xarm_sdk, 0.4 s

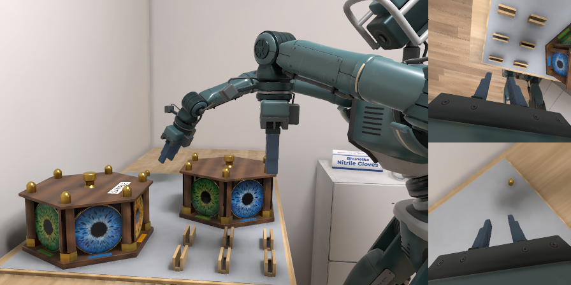R 664 -274 100, 45 -27 -85, -48 -88 2, 36. L 386 288 207, 0 0 -100, -6 -100 0, 36. Base. Camera 467 1045 373, 3 -99 -17, -100 -4 1
right.set_servo_cartesian([663.6, -273.9, 99.8, 178.4, -31.4, -28.0])
right.set_gripper_position(278)
left.set_servo_cartesian([385.9, 288.3, 206.7, -179.8, 0.0, -3.4])
left.set_gripper_position(275)
base.move(0.0, 0.0, 0.0)

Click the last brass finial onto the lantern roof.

right.set_servo_cartesian([708.5, -350.9, 64.4, 178.8, -39.5, -32.3])
left.set_servo_cartesian([385.9, 288.2, 206.5, -179.8, 0.1, -3.4])
base.move(-0.2, -0.2, 0.0)
